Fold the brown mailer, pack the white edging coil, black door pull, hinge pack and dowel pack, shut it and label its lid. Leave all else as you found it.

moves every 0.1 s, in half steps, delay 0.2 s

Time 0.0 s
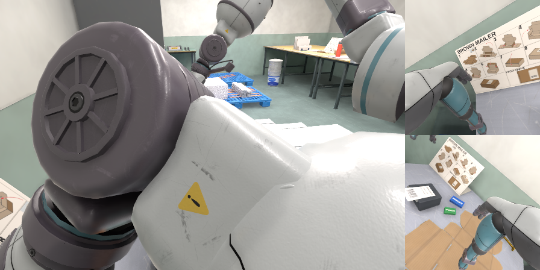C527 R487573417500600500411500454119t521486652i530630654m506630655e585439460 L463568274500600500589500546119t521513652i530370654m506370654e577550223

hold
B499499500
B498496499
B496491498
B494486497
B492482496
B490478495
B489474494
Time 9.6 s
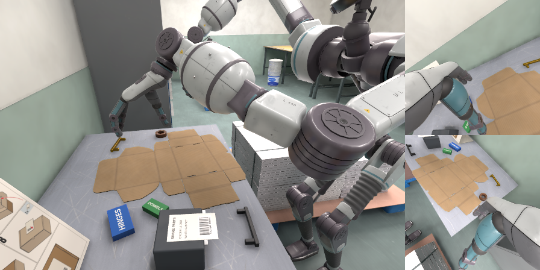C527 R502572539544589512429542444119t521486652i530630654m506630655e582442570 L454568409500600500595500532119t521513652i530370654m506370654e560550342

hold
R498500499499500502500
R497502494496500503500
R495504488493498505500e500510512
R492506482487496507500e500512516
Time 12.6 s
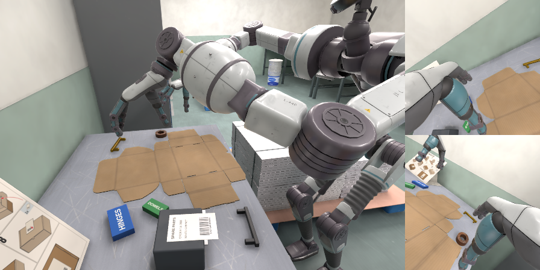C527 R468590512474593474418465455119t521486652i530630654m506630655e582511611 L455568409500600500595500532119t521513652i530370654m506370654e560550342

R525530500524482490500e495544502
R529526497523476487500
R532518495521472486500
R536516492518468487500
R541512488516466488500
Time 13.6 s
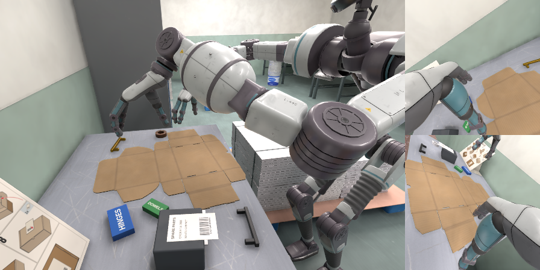C527 R484602511495600502443499418119t521486652i530630654m506630655e579533611 L455568409500600500595500532119t521513652i530370654m506370654e560550342

R541490479498458492500
R538486480496458495500
R536484481493460496500
R535484482493464496500
R531484485492466498500
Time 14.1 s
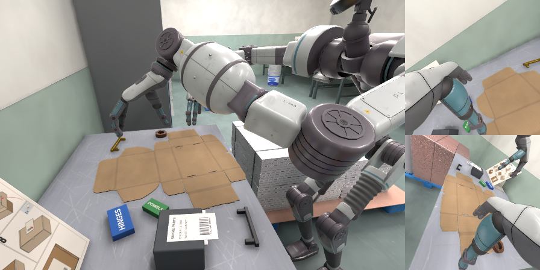C527 R496599505501600501481501402119t521486652i530630654m506630655e577541609 L455568409500600500595500532119t521513652i530370654m506370654e560550342

R526484487492468498500
R523486487492472498500e492516493
R522488489491476500500
R518488492491478500500
R515490493494482499500
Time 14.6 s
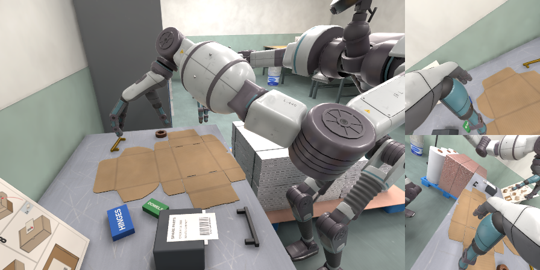C527 R504595501502600494511494401119t521486652i530630654m506630655e575547608 L455568409500600500595500532119t521513652i530370654m506370654e560550342

R510490494496486500500
R507494495496490500500
R506496497
R503498499498496499500
R502500501500498500500
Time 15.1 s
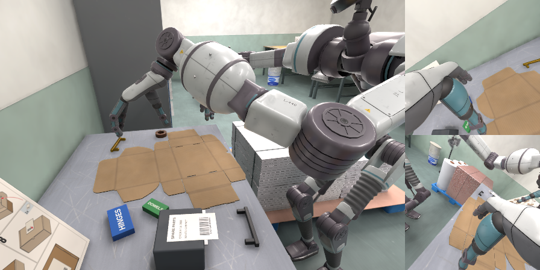C527 R507593499503599489526488404119t521486652i530630654m506630655e574549607 L455568409500600500595500532119t521513652i530370654m506370654e560550342

R500502500
hold
hold
hold
Le502472488
Le502446480
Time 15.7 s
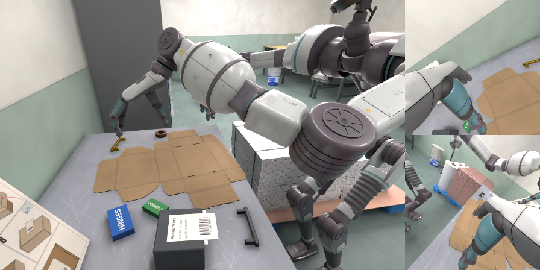C527 R508592498503599488527488405119t521486652i530630654m506630655e574550607 L455568409500600500595500532119t521513652i530370654m506370654e560550342

Le504434477
Le503436481
Le504434484
Le505436487
hold
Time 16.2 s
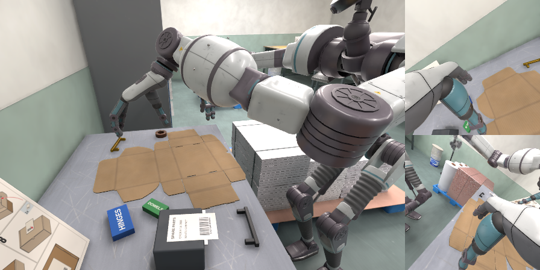C527 R508593498503599488527488405119t521486652i530630654m506630655e574550607 L455568409500600500595500533119t521513652i530370654m506370654e560538338

hold
hold
hold
hold
Ri498500500m500490500
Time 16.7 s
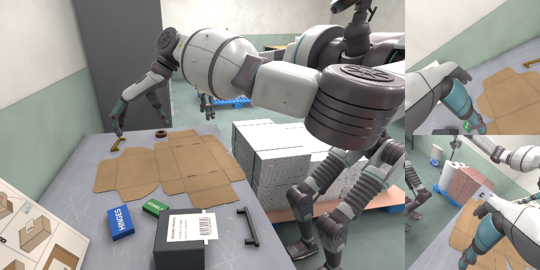C527 R508593498503599488527488405119t521486652i530630654m506630655e574550607 L455568409500600500595500533119t521513652i530370654m506370654e561530336

Ri496500500m500463493
Ri493500499m501436468
Ri494500499m502441450
Rm503467450
Rm502489471
hold
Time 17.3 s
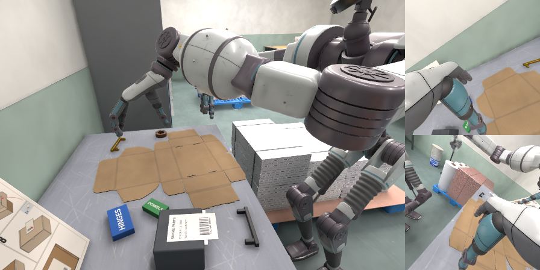C527 R508592498503599488527488405090t521486652i523629653m507565623e574550607 L455568409500600500595500532119t521513652i530370654m506370654e561530336

Rm500499496
hold
Rm500500499
Li499500500m500502500
Li497500500m500524498
Li494500500m500554482
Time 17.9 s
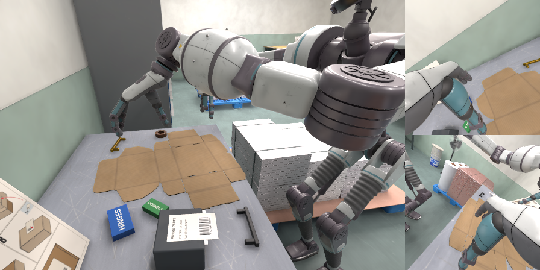C527 R508592498503599488527488405085t521486652i522629653m508554593e574550607 L455568409500600500595500532119t521513652i530370654m506370654e561530336

Li493500499m502565454
Lm503546449
Lm502519465
hold
Lm500502492
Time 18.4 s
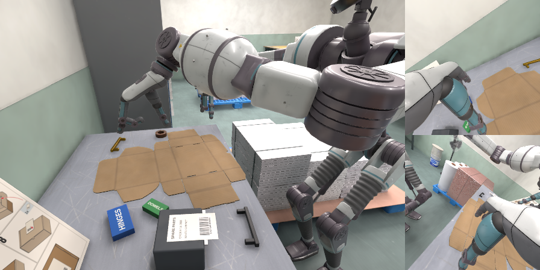C527 R508592498503599488527488405085t521486652i522629653m509554593e574550607 L455568409500600500595500532086t521514652i522374654m508441612e561530336

Lm500501494
hold
hold
hold
hold
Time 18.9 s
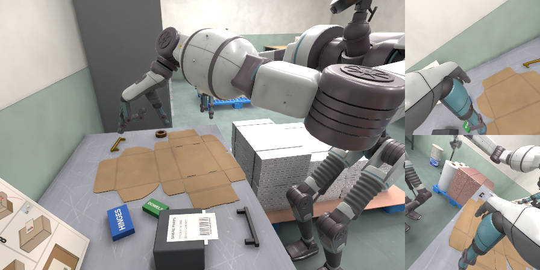C527 R508592498503599488527488405085t521486652i522629653m509554593e574550607 L455568409500600500595500532083t521514652i522374654m508446593e561530336

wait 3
R500516500t500502500i499491502 L511512508500510500500t500499501i500502501
R499536502t500505501i499488502 L524528518500520500500t500495501i500506500
R499564502t500508501i500486501 L539546528500530500500t500492501i500509500e520524472
R497578501t500509501i500489500 L545556534500536500500t500490501i500509500e524530468
R498580499t500510500i500490500 L550560539500540500500t500489501i500509500e523534471
R498572499t500510500i500490498 L551562539501540498500t500492499i500510500e524542472
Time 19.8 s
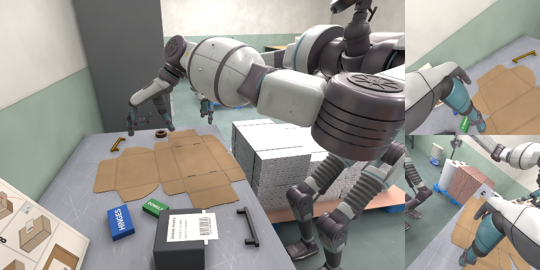C527 R508599499503599488527488405074t522491653i521617655m509554593e574551607 L459572413500600500598500521076t522510653i522382655m508446593e563533333

R500566496t500510500i501489493 L551562539503540499500t500494499i500510497e522540476
R501560494t500510500i502490487 L550560539503542499500t500493499i500510491e520536479
R503548495t500510497i503491484 L551560537501542498500t499491500i501510487
R501534498t501511490i501497492 L551560537501540498500t500492497i502509484
R502536496500500500500t502513484i501497494 L550564539501540498500t501491492i503509490
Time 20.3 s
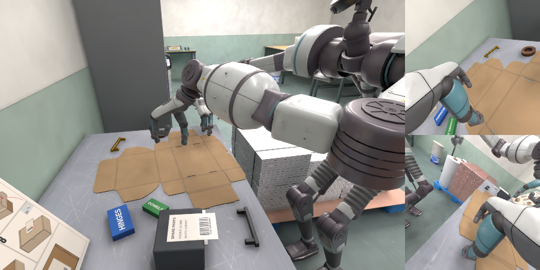C527 R507618498504599488527487405047t522508653i523596644m509554593e575559605 L473589423499600499598500482050t522494653i522401648m508446593e569542327

R500536496t503512484 L547564539503540499500t502489484i501503495
R500524496t501507499i501495497m500500499 L549562540503540499500t502490483i500503499e514530492
R501508498t500509502i501491497m500500496 L551560539501542498500t501491488i500503499e513526493
Rt500511502i501489497 L549558536500542500500t500499500e507522499
Rt501499495i499504501m500500502 L542562532500538500500t500495502i501508498m500500497
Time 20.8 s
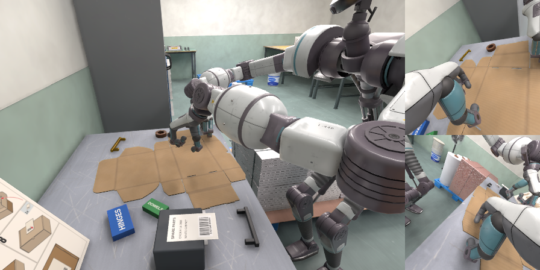C527 R507623498503599490527489404029t524523636i525591635m509554593e575562604 L485603432500600500588500452030t524478638i525410635m508446593e573551324

Rt502493495 L529564523501524498500t500500498i500501500m500499500
Rt502491496 L516560513501512498500t501498497m500500501
Rt501494497 L506546506
Ri500501500 L504536502t500499499
Rt499501500 L500526500t500498499
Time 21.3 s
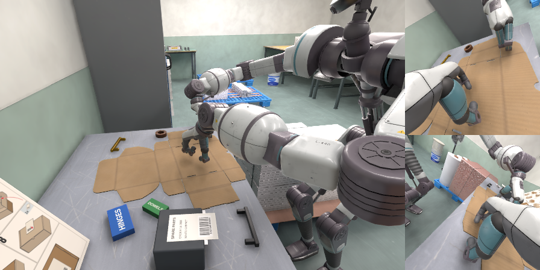C527 R508624497503599489527489404029t525523633i525591635m509554593e575563604 L494620439500600500572500430023t524473634i525414635m508446593e575559325

L498522499
Rt499502501 L500514500t500499500i500499501
Rt500501501
Rt500501501
Li499498503
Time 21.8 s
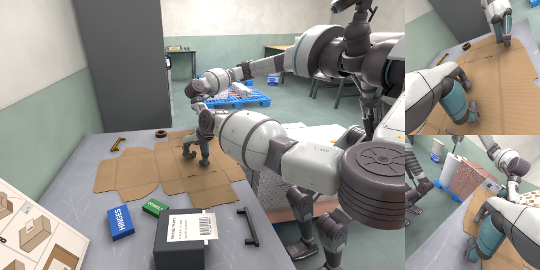C527 R508624497503599489527488404029t524523632i525592635m509554593e575562604 L494624440499600500572501430021t524471633i525414634m508446593e575562325

hold
R500502496 L500516500t499500501i499497503
R502502488 L500524500
R503502481 L500528500i499496503e501506503
R503502479 Le499504502
R501504482 L500528500i499496504
Re496500498 Lt500500502
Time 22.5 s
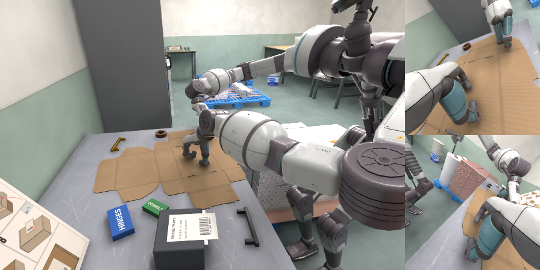C527 R509624495503599489527488404029t524524633i525592635m509554593e574564603 L494624440499600501572501430020t524471633i525414634m508446593e575562325

Li499495504
Rt500503499
Li499494505
R498504495496500498500t499504498 Li499493505
R497494496490500497500
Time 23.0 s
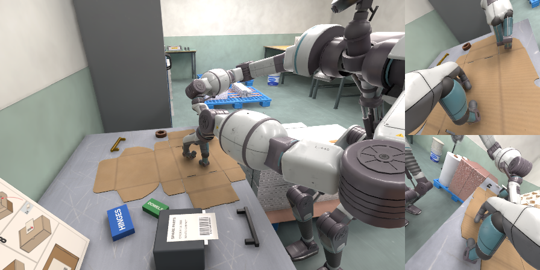C527 R509623494503599489527489404031t525522634i525592635m509554593e574564603 L494624440499600500572501430020t524471633i525415634m508446593e575561325

R498480499482500495500 Li498492505
R498470499473500492500t499504497 Lt499501502
R499468497466500488500t499504497
R498468495461500488500t499504497 Li498491505
R499468490461500488500
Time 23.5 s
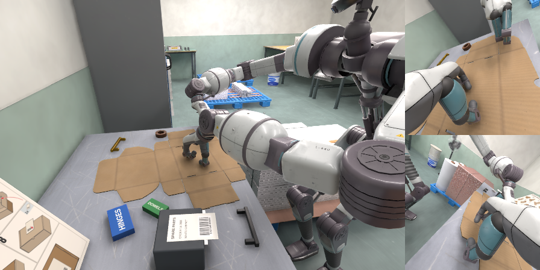C527 R509620494505598481527481406030t524523634i525592635m509554593e576562604 L494623440499600501572501430020t524470633i525415634m508446593e575561325

R502466480466500491500 Li498490505
R505468471477498492500t500502500e503520495 Lt500502502
R510474457495498497500t500501501 Li498490505
R512484445510500503500t500499502 Li498489505
R515496435522500505500t500498503
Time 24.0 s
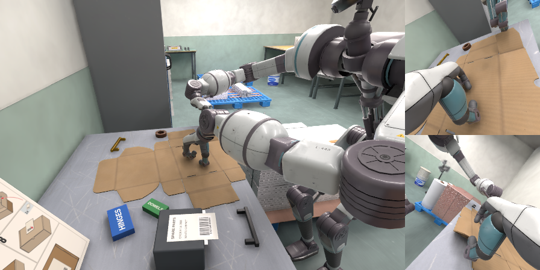C527 R510609490513587452523450416026t524527630i525592635m509554593e579566605 L494623440499600501572501430020t524470633i525414634m508446593e575562325

R516506429527500505500t500496504
R516520425527500505500
R517532423524500506500t500492505 Lt500503502i498489506
R514538428519500506500t500495504 Lt500504502
R513544439515500506500t500497503 Li498488506
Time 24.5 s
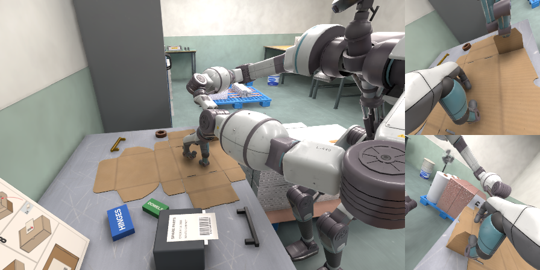C527 R514607475509595469526468409026t524527632i525592635m509554593e571568600 L494623440499600501572502430019t524470633i525414634m508446593e575562325

R509550455510500503500
R505542471t501499500 Li498487506
R499512490502500501500t501500499 Lt500504502
R495478504504500502500e492480507
R491440516508500502500t500501498 Li498486506
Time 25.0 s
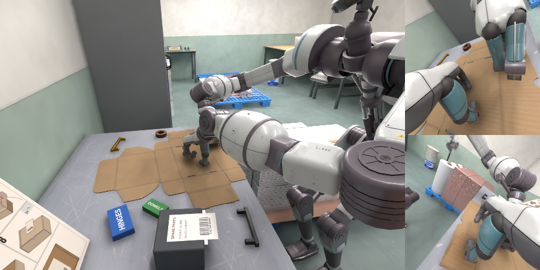C527 R518617462506598481527480406031t524522636i525592635m509554593e564579590 L494623440499600501572502430020t524470633i525414635m508446593e575562325

R487420525511500501500t500502498 Lt500504502
R467428544508500502500
R449452561506500501500 Li497485506
R431478576 Lt499505502
R421492578 Lt500505502
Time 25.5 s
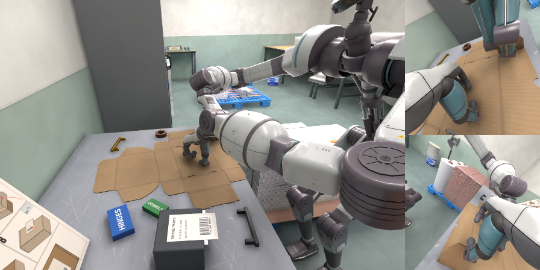C527 R515604467503599487527487405029t525523633i525592635m509554593e560571592 L494623440499600501572502430020t524470633i525414635m508446593e575562325

R411506563501494498500 Li497485506
R399510543500486500500
R391518520501480498500e438534434 Li497484506
R386520508503478499500
R386520504504476502500
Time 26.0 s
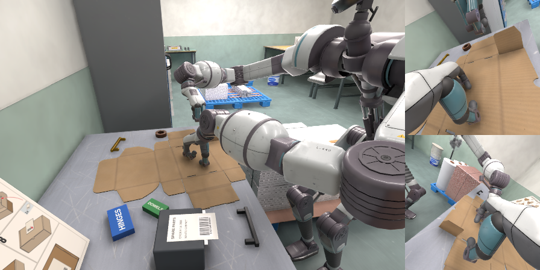C527 R496601483504599488531487406029t525524633i525592635m509554593e558570591 L494623440499600501572502430021t524471633i525413635m508446593e575562325

R387520502504476502500
R389528499502476501500
R393538492502478501500
R404552484504480502500 Li497484506
R418560478504482502500
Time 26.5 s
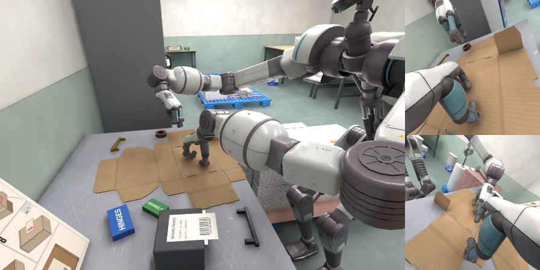C527 R469605485507599488550487414029t525524633i525592635m509554593e540576568 L494623440499600501571502430021t524471633i525413635m508446593e575562325

R444564478504488502500
R469562485504494502500e483504461 Li497483506
R488556493e496508486
R496548495
R500532491 Lt500504501
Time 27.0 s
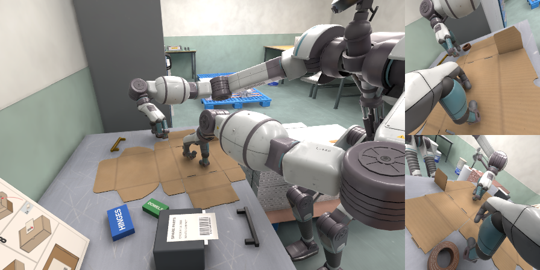C527 R452618481508599490560487421029t525524633i525592635m509554593e528577548 L494623440499600501571502430021t524471633i525413635m508446593e575562325

R504514489 Lt500501500i499497502m500500499
R507502488 Lt500498499i500502500m500500497
R507502488 Lt501495499i501505499m500501496
Li501506499m500500496
R501504494 Lm501500496
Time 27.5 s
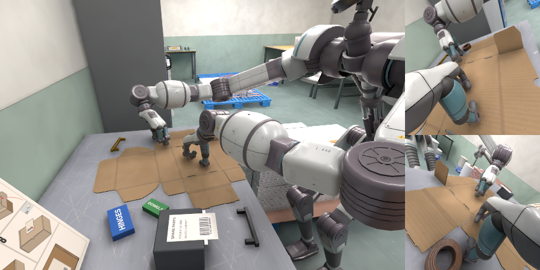C527 R453624479507599491560488421029t525524633i525592635m509554593e529579548 L494624440499600501571502430022t524472632i525413634m508446592e575562325

R500504496t499502499 Li500502501m501500496
Li500499502m500500496
Rt499503499 Lt500500502m500500496
R499496497495498497500 Lt500502502i499497503m500499497
R499484497489498492500t499503499 Lm500499500
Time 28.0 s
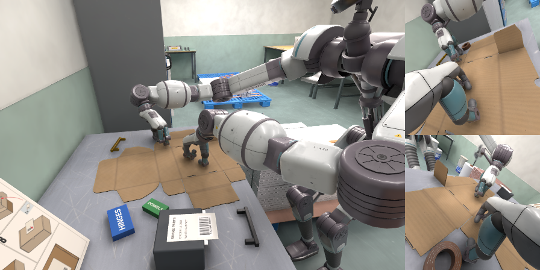C527 R454624479507599491560488421030t525522634i525592635m509554593e529579548 L494624440500600500572500430015t524467631i526417632m509446585e575562325

R497472496481500485500t499503499 Lt500503502m500500503
R497468496473500478500 Li499496503m500500504
R496468495468500476500t499503498 Lm500500504
R498468492467500473500t499503498 Lm500500503
R501466482471498477500 Lm500500503
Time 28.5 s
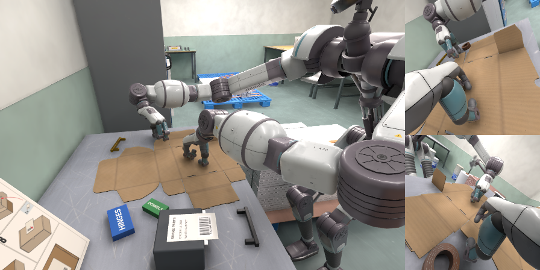C527 R454618479516597479559474423029t524524634i525592635m509554593e528579546 L494624440499600500572501430015t524467631i526417632m509446586e575562325

R505464471479498484500
R508468461492500493500t500499501e495498493 Lm500500502
R511476451507500504500t501498501
R513488443517506511500 Lt500504503
R511496438520514513500 Lm500500501
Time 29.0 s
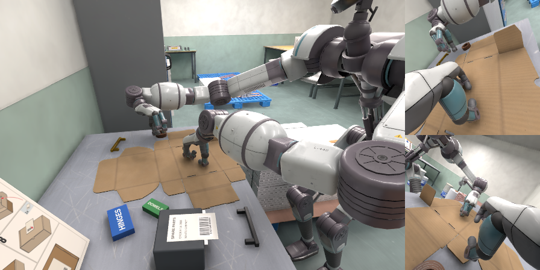C527 R455609473530587460553450431027t524526632i525592635m509554593e526580540 L494624440499600500572501430015t524467631i526417632m509446590e575562325

R512506436522520514500
R512512432520520513500
R515526431518514512500
R514542432517506511500
R513552443511502508500e501514482
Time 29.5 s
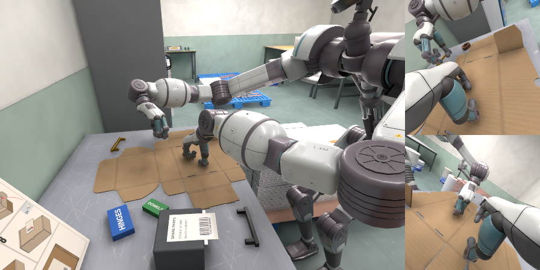C527 R458607459518595473550468420028t524524633i525592635m509554593e528581543 L494624440499600500572501430015t524467631i526417632m509446591e575562325

R508552461e502514488
R502538480
R500522491
hold
hold
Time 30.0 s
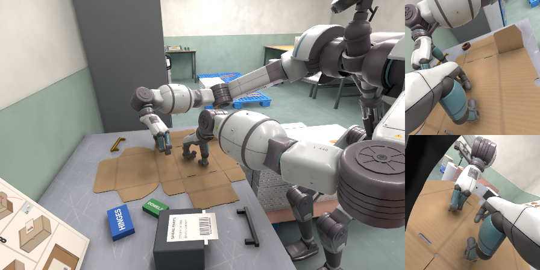C527 R462618446510598482549480415028t525524633i525592635m509554593e528585540 L494624440499600500572501430015t524467631i526417632m509446591e575562326

hold
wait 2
R496504500
R496506500
R496506500
hold
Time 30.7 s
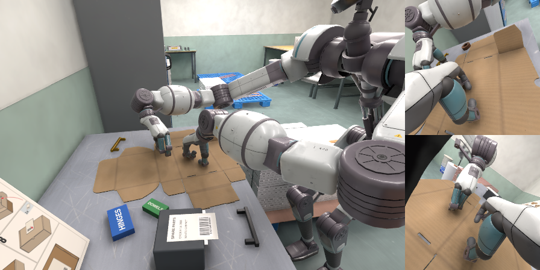C527 R462619446510598482548479415028t525524633i525592635m509554593e528585539 L494624440499600500572500430015t524467631i526417632m509446591e575562326

hold
hold
R495492513506502501500
R490484531510502503500
R481476560511502506500
R474482581511502506500
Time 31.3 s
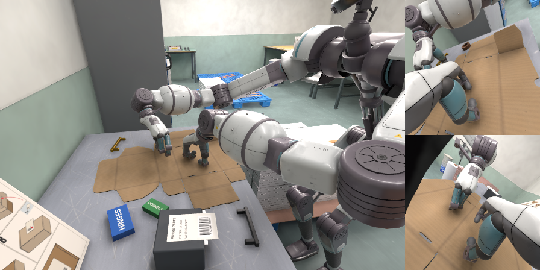C527 R461618447509598484548482414028t525524633i525592635m509554593e528585540 L494624440500600500572500430015t524467631i526417632m509446591e575562325

R467488598
R463498601
R463504601e504476534
R466510591
R477526563
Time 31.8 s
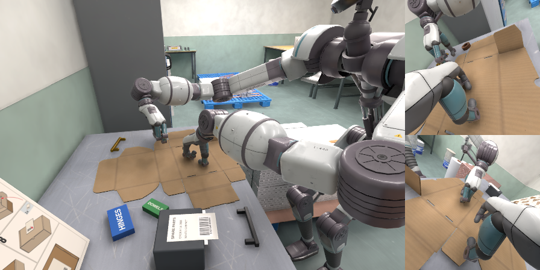C527 R454614469506599489548488413028t525524633i525592635m509554593e529579549 L494624440499600500572501430015t524467631i526417632m509446591e575562325

R488546530
R497554505
R499546497
R502528492
R506510489
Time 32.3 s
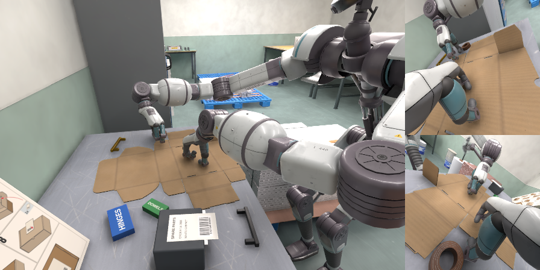C527 R451623480506599489548487413028t525524633i525592635m509554593e530579552 L494624440499600500572501430015t524467631i526417632m509446591e575562325

R509504487
R509504487
R505504491
Rt499500500
Rt499500500
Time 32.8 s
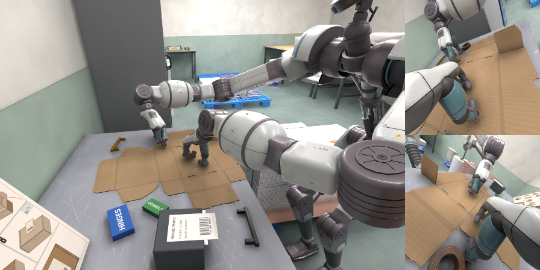C527 R453624478506599490548488413029t524524633i525592635m509554593e531580552 L494624440499600500572500430015t524467631i526417632m509446591e575562326

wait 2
R498492495493502496500
R497478494484504491500
R496470495474506486500t500502500
R495468497467508484500
R493468496464510483500
R495468493466512484500e511516501
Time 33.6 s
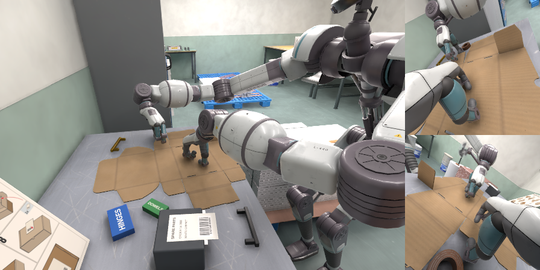C527 R453620477510597480545478413030t524523634i525592635m509554593e532581552 L494624440499600500572500430015t524467631i526417632m509446591e575562325

R498466483469516485500e515516510
R501464473478518490500
R509470459492518498500
R515478447510516503500
R520490438519510506500
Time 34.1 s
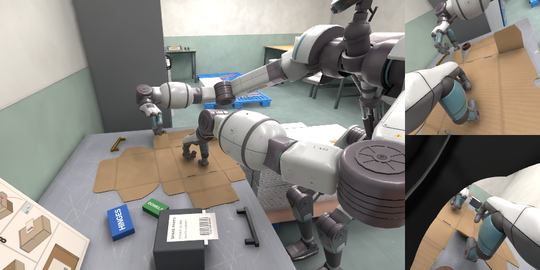C527 R453610474517587454530451418028t524525633i525592635m509554593e535585554 L494624440499600500572500430015t524467631i526417632m509446591e575562325

R523496433526506507500
R525508429527502508500
R523518428526500507500
R520534431519500506500e486498476
R517546436516500504500t500500499
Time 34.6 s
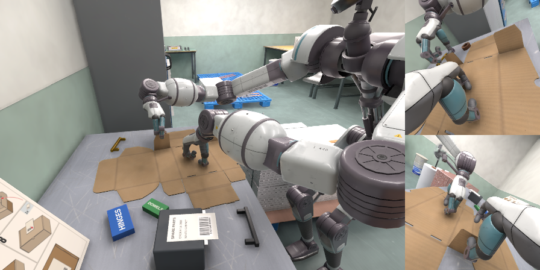C527 R458608459509595469525467409028t524525633i525592635m509554593e535584555 L494624440499600500572500430015t524467631i526417632m509446591e575562325

R512550454510500503500
R506546469
R500530487
Rt501499500
hold
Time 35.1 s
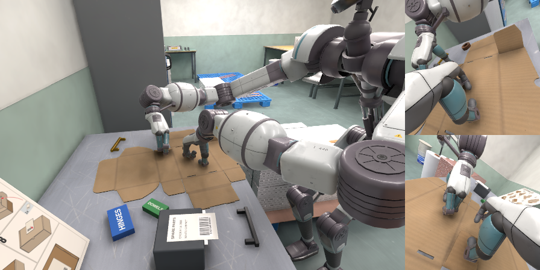C527 R462618446506598481527480406028t524525632i525592635m509554593e533586549 L494624440499600500572501430015t524467631i526417632m509446591e575562326

Rt501499501
R498504499t500499501
hold
hold
hold
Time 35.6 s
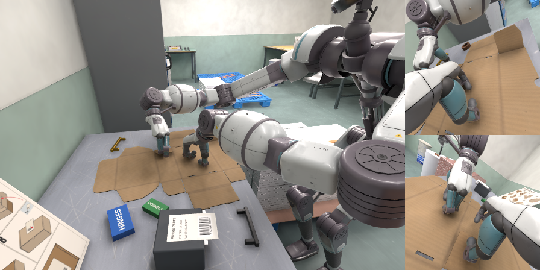C527 R462619445505598480527480406029t525524633i525592635m509554593e533587549 L494624440499600500572501430015t524467631i526417632m509446591e575562326

hold
R499484502502500501500t499503500i500497500 L501506498i499495503
R502462505506500501500t500505500i501495500 L500486496t500506502i499494503m500500501
R509436509511502504500 L501456482502504501500t500508502i499492503m500500502
R516430513514504503500t500501500i500499500 L500432466504510502500i499494501
R524440515508518502500t500505499i500495499m500500497 L502436433507518504500e538462448
